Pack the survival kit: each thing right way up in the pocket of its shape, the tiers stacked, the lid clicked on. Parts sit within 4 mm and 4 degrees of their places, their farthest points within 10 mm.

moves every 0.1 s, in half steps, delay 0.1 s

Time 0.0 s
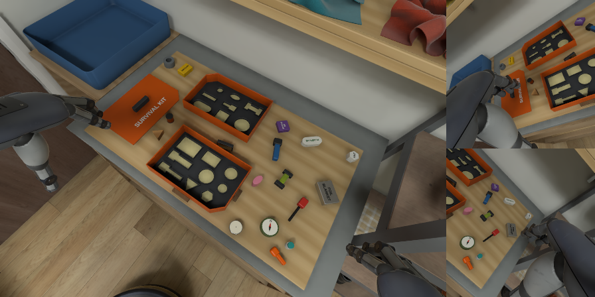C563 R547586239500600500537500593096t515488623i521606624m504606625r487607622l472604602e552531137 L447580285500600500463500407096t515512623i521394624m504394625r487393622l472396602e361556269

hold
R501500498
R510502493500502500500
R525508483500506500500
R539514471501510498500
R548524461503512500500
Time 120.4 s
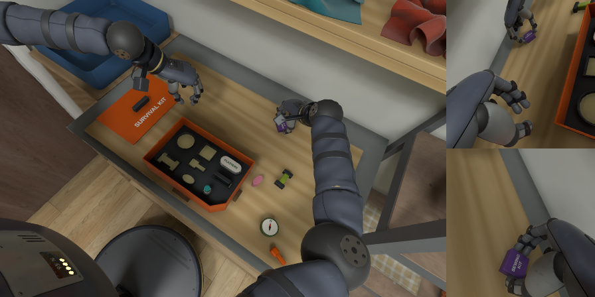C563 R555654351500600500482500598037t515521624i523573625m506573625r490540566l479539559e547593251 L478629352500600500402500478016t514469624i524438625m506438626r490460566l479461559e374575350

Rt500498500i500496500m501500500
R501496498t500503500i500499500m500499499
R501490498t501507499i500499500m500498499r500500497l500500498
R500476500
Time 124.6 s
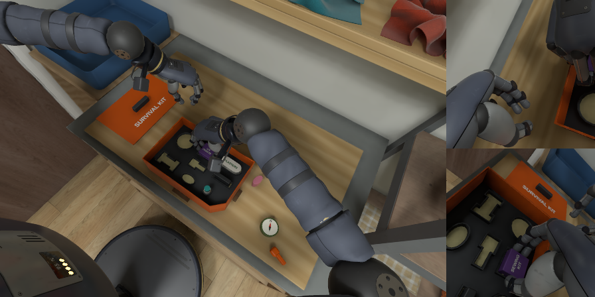C563 R494642319500600499416501555038t515520624i524573625m507573625r490542558l478541553e554590239 L478629352500600500402500478016t514469624i524438625m506438626r490460566l479461559e374575350

R500482500m500502500
R500464500r500498503l501499502
R502448497500498500500i500501500r500497504l501498503
R513444482500490500500r500499506l500499505
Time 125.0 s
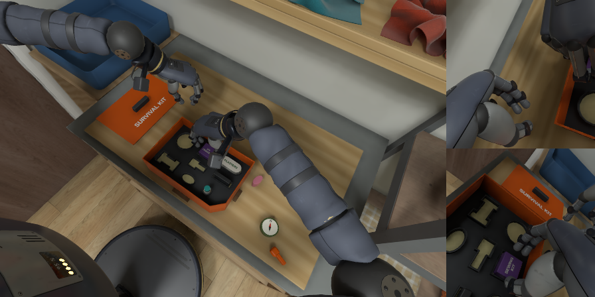C563 R494634319500600499416501554040t515519624i524574625m507574625r490540560l479540554e554586239 L478629352500600500402500478016t514469624i524438625m506438626r490460566l479461559e374575350

R523452465500482500500
R535470449500472500500r500501503l500500503
R546490437500464500500r500500502e516496455
R549500434499462502500r500500502l501500501e516496452
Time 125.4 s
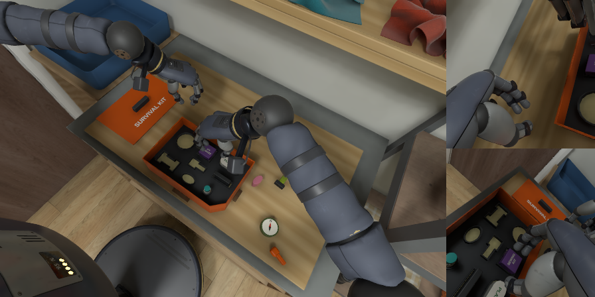C563 R501627308501600500407501536040t515519624i524575625m507575625r490540565l478539559e558584231 L478629352500600500402500478016t514469624i524438625m506438626r490460566l479461559e374575350

R547500433500462500500
R547500433498462499500l500500501
R547500433498462499500
R547502433499462502500
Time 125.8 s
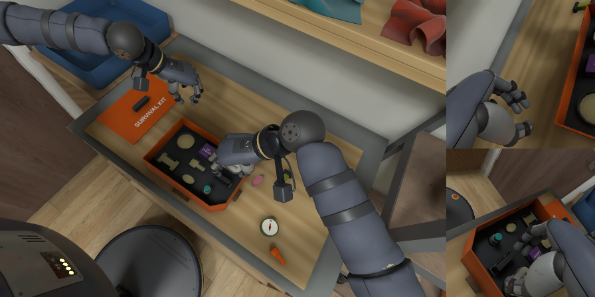C563 R512627293501600500400501508040t515519624i524575625m507575625r490540566l478539560e560584221 L478629352500600500402500478016t514469624i524438625m506438626r490460566l479461559e374575350

R547502433499462502500
R549502434498464499500
R547500433498464499500e504490461
R547500433498462499500e503488462
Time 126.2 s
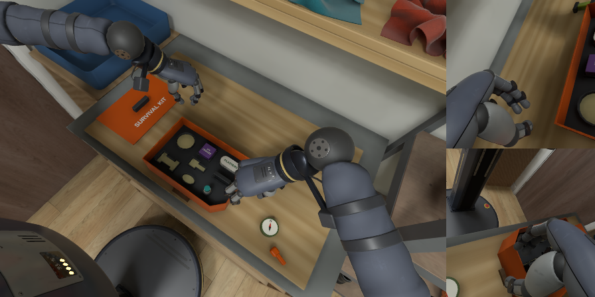C563 R523627278500600501402500480040t515519624i524575625m507575625r490540566l478539560e562584211 L478629352500600500402500478016t514469624i524438625m506438626r490460566l479461559e374575350

R549500434498462499500
R549502434498462499500
R546506434498462499500 L500500500
R543524438498466499500
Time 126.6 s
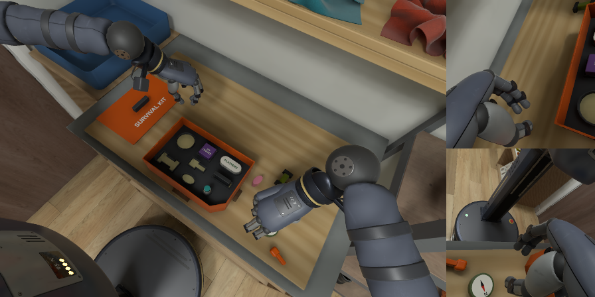C563 R533628264500600501412501452040t515519624i524575625m507575625r490540566l478539560e562582202 L478629352500600500402500478016t514469624i524438625m506438626r490460566l479461559e374575350

R539544444499470502500
R527562463499478502500
R514572481498488499500
R505562494
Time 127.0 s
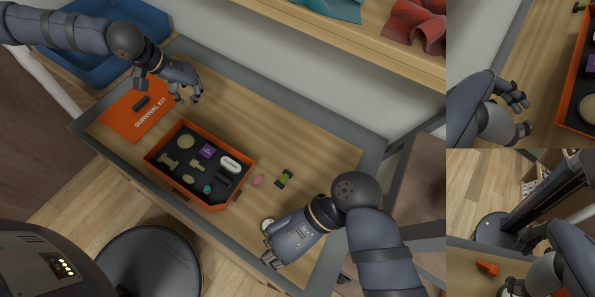C563 R539640255499600500421500438040t515519624i524575625m507575625r490540566l478539560e561586197 L478629352500600500402500478016t514469624i524438625m506438626r490460566l479461559e374575350

R501544498
R500522500e500500503
R500506500
hold
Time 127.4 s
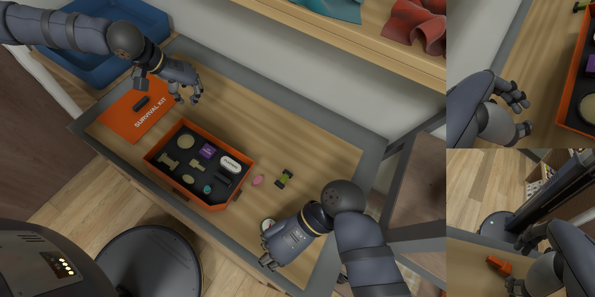C563 R540647255500600500422500438040t515519624i524575625m507575625r490540566l478539560e561587197 L478629352500600500402500478016t514469624i524438625m506438626r490460566l479461559e374575350

hold
R500514500t500505500i500495500m500495500
R501530498
R503534500t500505500i500495500m500495500
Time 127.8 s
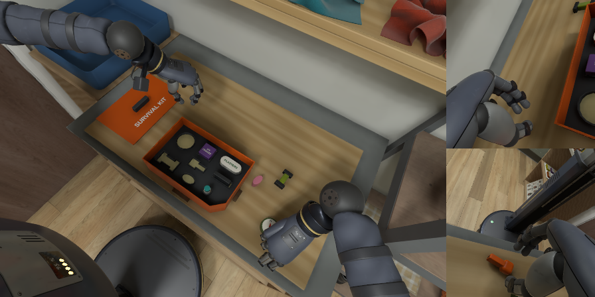C563 R540650255500600500422500438034t515522624i524571625m507571625r490540566l478539560e560588197 L478629352500600500402500478016t514469624i524438625m506438626r490460566l479461559e374575350

R502528501t500503500i499499500m500499500
R500516500t500507499i499497500m499497499r500500497l501500497
Rt500501500i500499500m500499500r500501500l501500500
Rt500499500r500500501
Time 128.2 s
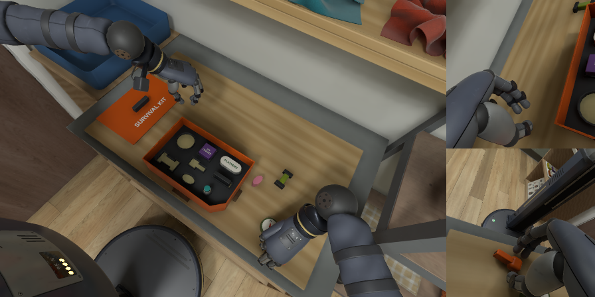C563 R540654255500600500422500438026t515527624i523568625m506568625r490540565l479539559e560589198 L478629352500600500402500478016t514469624i524438625m506438626r490460566l479461559e374575350

hold
Rt500503500i500496500m500496500
Rm500495500
R500502500i500495500m500495500
Rt500504500i500495500m500495500
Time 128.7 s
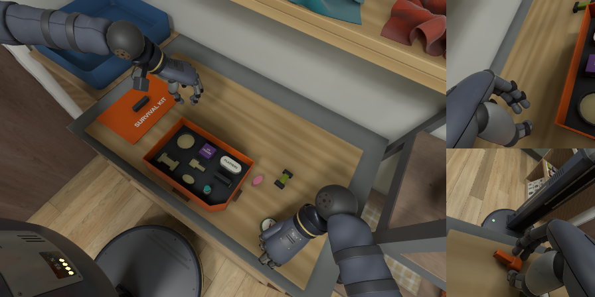C563 R540654255500600500421500438020t516529624i524564625m507564625r490540566l479539560e560589198 L478629352500600500402500478016t514469624i524438625m506438626r490460566l479461559e374575350

R498502499i500495500m500495500
Rt499500500i500499500m500499500
Rt500505499i499499499m500498499r500500498l500500499
R502498501t500507498i499498499r500500497l500500497
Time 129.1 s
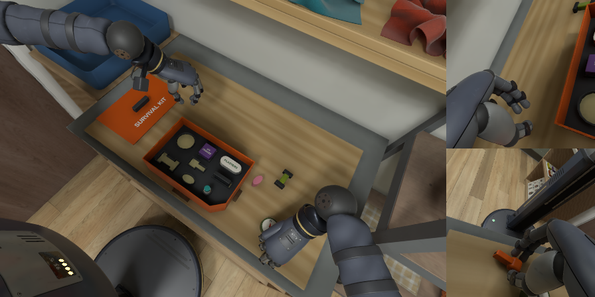C563 R540654255500600500422500438018t515529625i524563626m507562626r490540566l479539559e560589198 L478629352500600500402500478016t514469624i524438625m506438626r490460566l479461559e374575350

R500492500t501509498i499496499m499496499
R500474500i500496499r500500497l501500497
R500454500t500507498r500500497l501500497
R499432502m500496498r500500497
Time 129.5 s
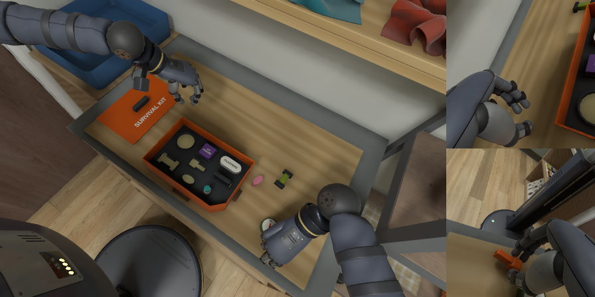C563 R540648255500600500422500438017t515530624i524562625m506562626r490540562l479539556e560587197 L478629352500600500402500478016t514469624i524438625m506438626r490460566l479461559e374575350

R494416505r500500497l500500498
R481412519500496500500e505474516
R465422534500494500500
R445450554500492500500r499501499l500501499
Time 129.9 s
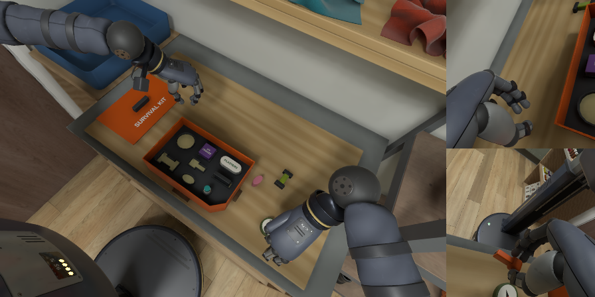C563 R536630259500600500423500436017t515530624i524562625m506562625r491540559l479539554e561583201 L478629352500600500402500478016t514469624i524438625m506438626r490460566l479461559e374575350

R433480567500490500500
R428494574499488502500
R427500573499488502500r500501499l500501499e487508602
R427500573500488500500e482498599
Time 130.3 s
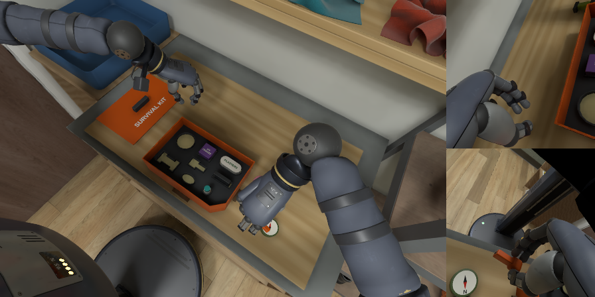C563 R520627274500600499429500430017t515530624i524562625m506562625r490541559l478540553e560585222 L478629352500600500403500478016t514469624i524438625m506438626r490460566l479461559e374575350

R427500573501488498500e476486597
R427500573502488501500r500501499e469484596
R428500571502488501500e461494593
R428500571500488500500e452498596
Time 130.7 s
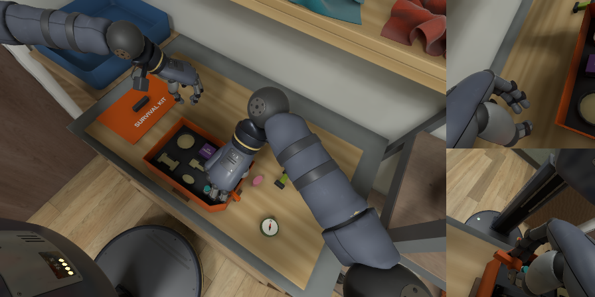C563 R504627290500600500436500423017t515530624i524562625m506562625r490542558l478541552e553582244 L478629352500600500402500478016t514469624i524438625m506438626r490460566l479461559e374575350

R428500571500488500500e445500591
R428500571502488501500e440498585
R433504567502488501500
R452522549503492500500
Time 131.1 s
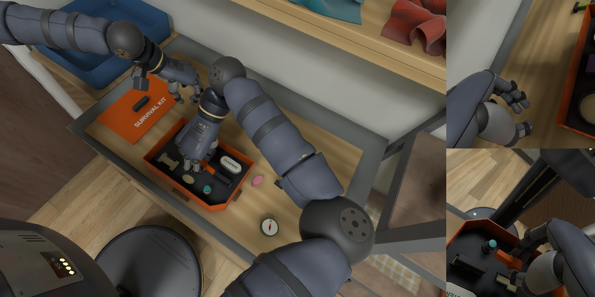C563 R488628306500600499443499418017t515530624i524562625m506562625r490542557l478541552e539582263 L478629352500600500402500478016t514469624i524438625m506438626r490460566l479461559e374575350

R469540529503496500500
R488544513
R499536502
R501520498
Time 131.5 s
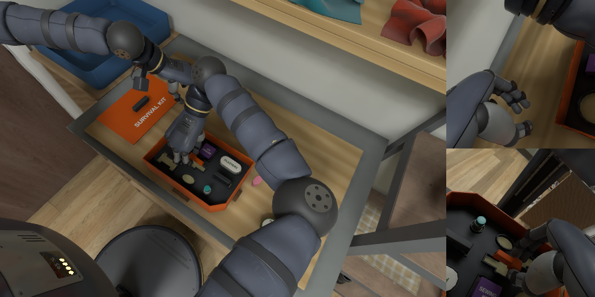C563 R484636310500600500445500417017t515530624i524562625m506562625r490542557l478541552e535587267 L478629352500600500402500478016t514469624i524438625m506438626r490460566l479461559e374575350

hold
hold
hold
R501508498497498500500
R501516498497496500500
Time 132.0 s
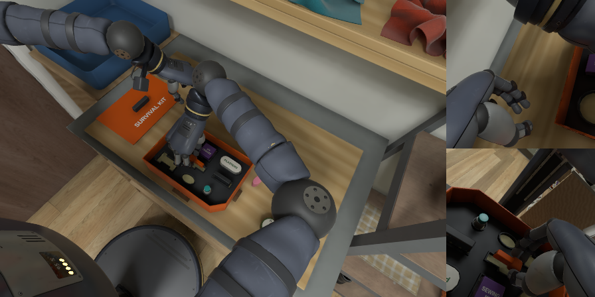C563 R484637310500600500445500417017t515530624i524562625m506562625r490542557l478541552e534588267 L478629352500600500402500478016t514469624i524438625m506438626r490460566l479461559e374575350

R501518498499496502500
R500514500
R500512500
R498508499
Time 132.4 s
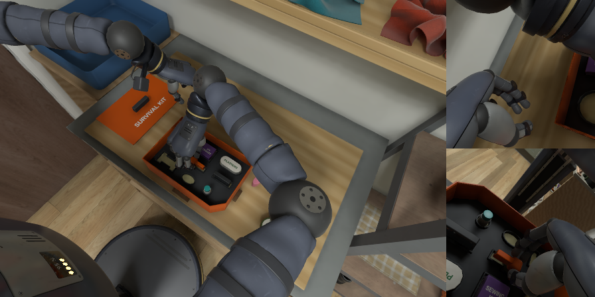C563 R484641310499600499447499415017t515530624i524562625m506562625r490542557l478541552e534590267 L478629352500600500402500478016t514469624i524438625m506438626r490460566l479461559e374575350

R500504500
hold
hold
hold
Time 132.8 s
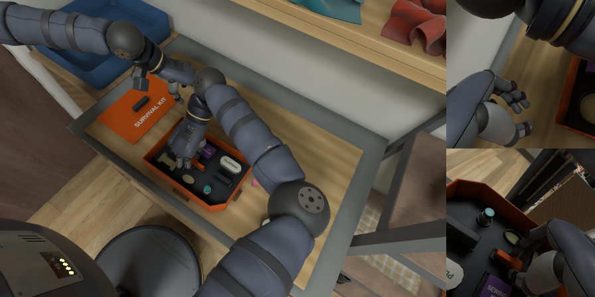C563 R484642310499600499447499415017t515530624i524562625m506562625r490542557l478541552e534590267 L478629352500600500402500478016t514469624i524438625m506438626r490460566l479461559e374575350

R498500499t501504499i500498499m500498499
R498502499t499500500i500499500m500499500
R500500500t500499500i500502500m500502500
R500498500t500497500i500503500m500503500
R500492500i500503500m500503500
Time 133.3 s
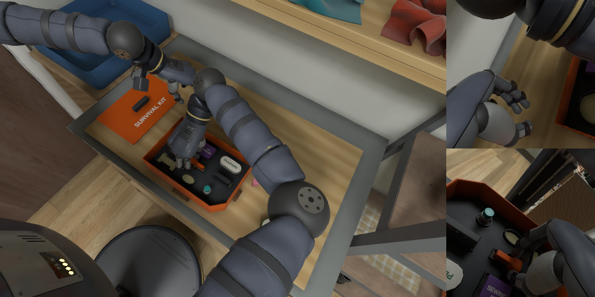C563 R484642310499600499447499415020t515528624i524564625m506563625r490542557l478541552e534590267 L478629352500600500402500478016t514469624i524438625m506438626r490460566l479461559e374575350

R500482500
R501464498t500501500i500502500m500502500r500500503l500499503e504478501
R503450500t500501500r500499504l500499504e506466502
R513446499500508500500l500499503
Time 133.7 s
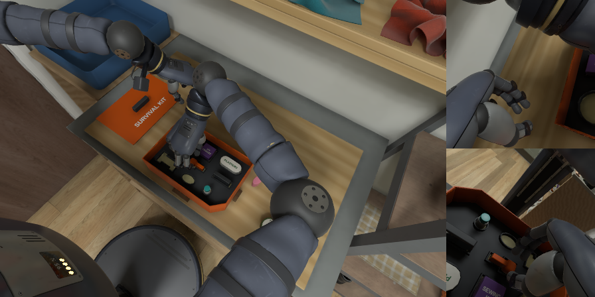C563 R485635310499600499447499415024t515527624i524566625m506566625r490541560l478540555e535585267 L478629352500600500402500478016t514469624i524438625m506438626r490460566l479461559e374575350

R525454496500520500500l500500502
R538470496500528500500r500500502l500500502
R548486496500534500500
R549496494500536500500r500500502
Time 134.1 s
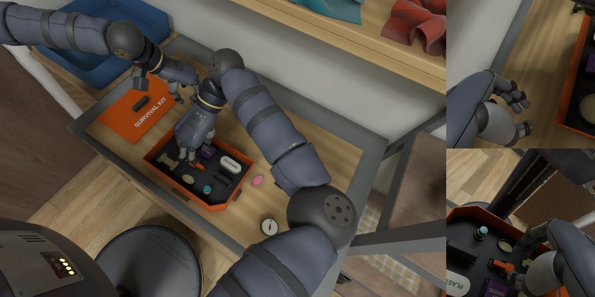C563 R492628309499600499431499428024t515527624i524567625m506566625r490541563l478540557e541583261 L478629352500600500402500478016t514469624i524438625m506438626r490460566l479461559e374575350

R549498494500536500500r500500502l501500502
R551498495500536500500r500500502
R550500497500536500500r500500502e530496455
R548502496500536500500l500499501e529494454
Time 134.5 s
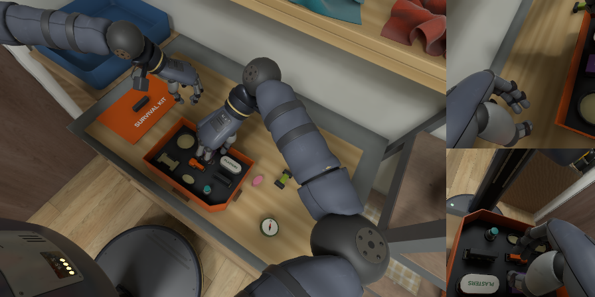C563 R503627308499600500414499450024t515527624i524567625m506566625r490541565l479540559e549583251 L478629352500600500402500478016t514469624i524438625m506438626r490460566l479461559e374575350

R549500494500536500500r500499501
R549500494500536500500
R551500495500536500500
R550500497501536498500
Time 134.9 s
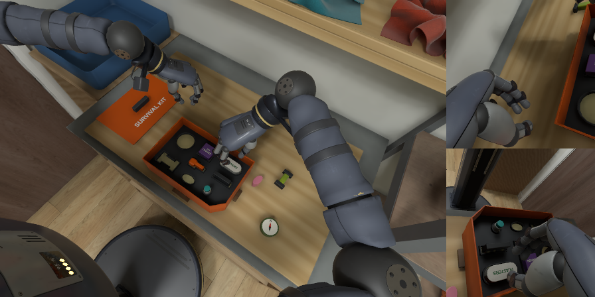C563 R514627307499600500403499476024t515527624i524567625m506566625r490540566l478539560e554583241 L478629352500600500402500478016t514469624i524438625m506438626r490460566l479461559e374575350

R550500497501536498500
R549500494500536500500
R549500494500536500500e515492459
R550500497500536500500
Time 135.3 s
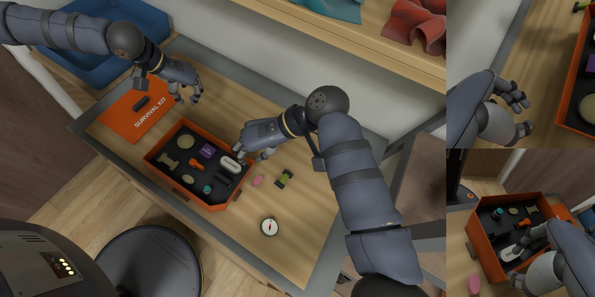C563 R525628306499600500400499504024t515527624i524567625m506566625r490540566l478539560e558582232 L478629352500600500402500478016t514469624i524438625m506438626r490460566l479461559e374575350

R550498497500536500500
R549500494501536498500
R549500494501536498500
R548504496500536500500
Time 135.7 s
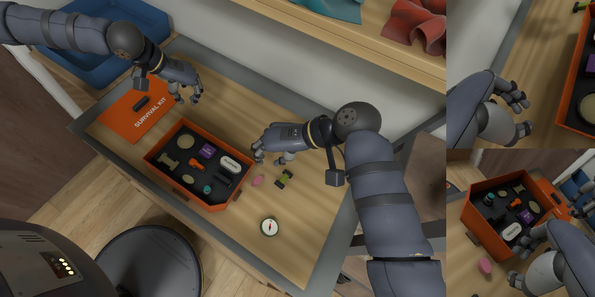C563 R537627305500600500405500531024t515527624i524567625m506566625r490540566l478539560e560582223 L478629352500600500402500478016t514469624i524438625m506438626r490460566l479461559e374575350

R548512496500536500500
R548526496500536500500
R548540496500534500500
R538558496500526497500e501512478
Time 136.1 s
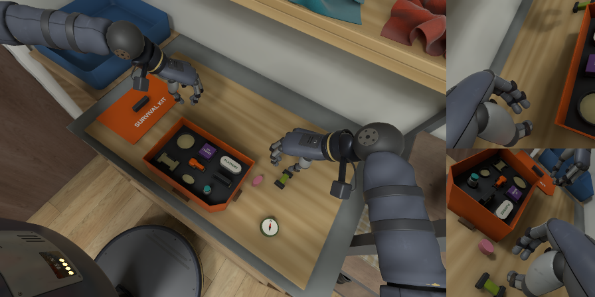C563 R547633305499600500417499556024t515527624i524567625m506566625r490540566l478539560e561584216 L478629352500600500402500478016t514469624i524438625m506438626r490460566l479461559e374575350

R524568498500518497500e499514487
R513558499500510500500
R506542499
R500522500
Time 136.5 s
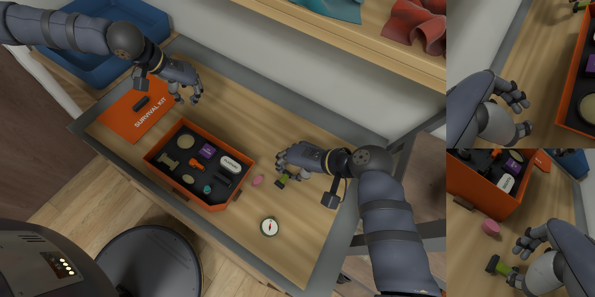C563 R551646304500600500423500563024t515527624i524567625m506566625r490540566l478539560e561587215 L478629352500600500402500478016t514469624i524438625m506438626r490460566l479461559e374575350

hold
hold
hold
R499514502t500496500i500503500m500504500
R499530502501502498500
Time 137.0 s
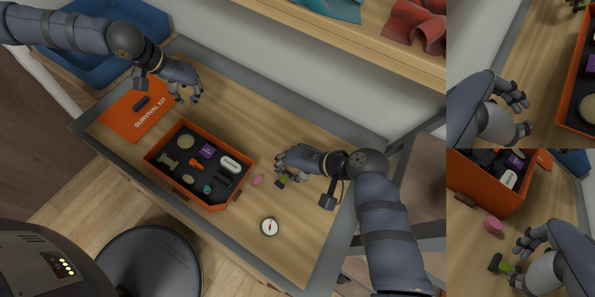C563 R551647304500600500423500563024t515527624i524567625m506566625r490540566l478539560e561588215 L478629352500600500402500478016t514469624i524438625m506438626r490460566l479461559e374575350

R498534499t500497500m500503500
R498528499
R500514500
R500504500
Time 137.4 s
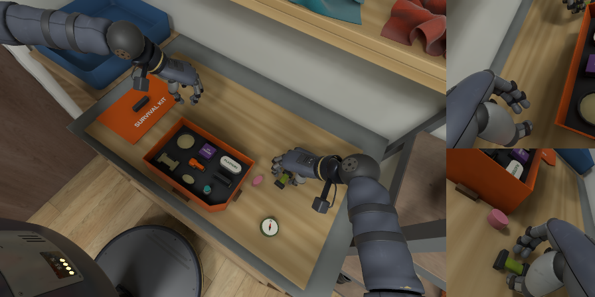C563 R551653304501600500423500564031t515524624i524569625m506570625r490540566l478539560e560591215 L478629352500600500402500478016t514469624i524438625m506438626r490460566l479461559e374575350

hold
hold
Rt500505500i500496500m500495500
R500502500
Rt500505500i500496500m500495500
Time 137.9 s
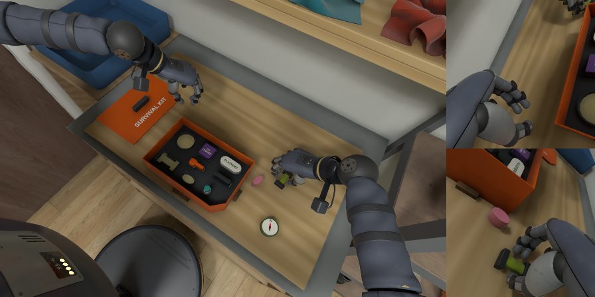C563 R551654304501600500423500564024t515527624i524567625m506566625r490540566l478539560e560591215 L478629352500600500402500478016t514469624i524438625m506438626r490460566l479461559e374575350

R500502500t500504500i500496500m500495500
Rt500504500i500496500m500495500
Rt500504500i500495500m500495500
Rt500504500i500495500m500495500
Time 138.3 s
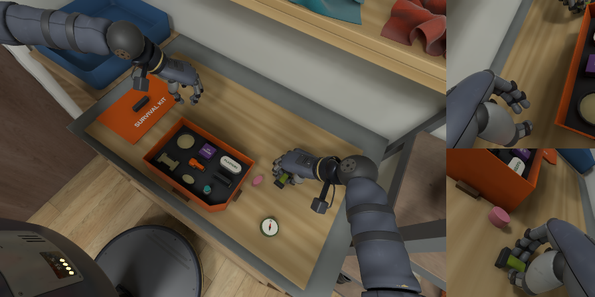C563 R551654304501600500423500564015t515531624i524562625m506561626r490540566l478539560e560591215 L478629352500600500402500478016t514469624i524438625m506438626r490460566l479461559e374575350

Rt500499500i500495500m500500499
Rt500503499i499499500m500499499
Rt500508498i499498499m500497499r500501498l501501498
Rt501510497m500496499r500500497
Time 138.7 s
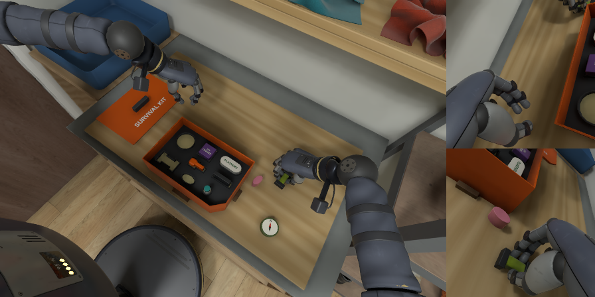C563 R551654304501600500423500564014t515531624i524560626m506560625r490540565l478539559e560591215 L478629352500600500402500478016t514469624i524438625m506438626r490460566l479461559e374575350

Rt501509498l501500497
R500496500i499497499m499496498r500500497l500500497
R500490500m499495498r500500497
R500474500r500500497l500500498
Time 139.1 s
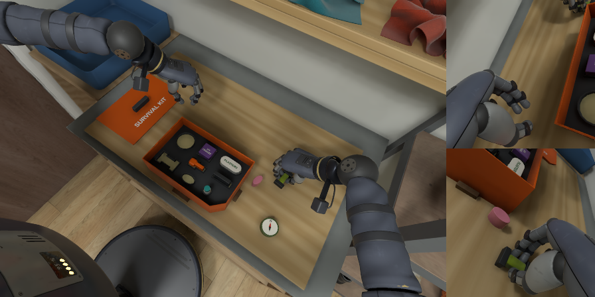C563 R551653305501600500423500564013t515532624i523561625m506560625r490540562l479540556e560591215 L478629352500600500402500478016t514469624i524438625m506438626r490460566l479461559e374575350

R498454499i500496499r500500497l501501498
R496430499500502500500e506468492
R487412501500504500500e507458490
R469412502499514502500r499501499l500501498
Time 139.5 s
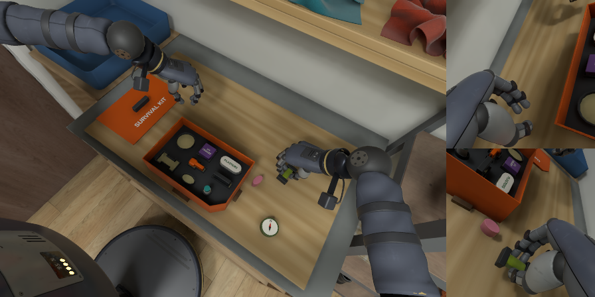C563 R550639304501600501424500565013t515532624i524561625m506560625r490540559l479540554e561584213 L478629352500600500402500478016t514469624i524438625m506438626r490460566l479461559e374575350

R450424503499524502500
R436452505500532500500
R429480505500536500500r500501499
R428494507502536501500
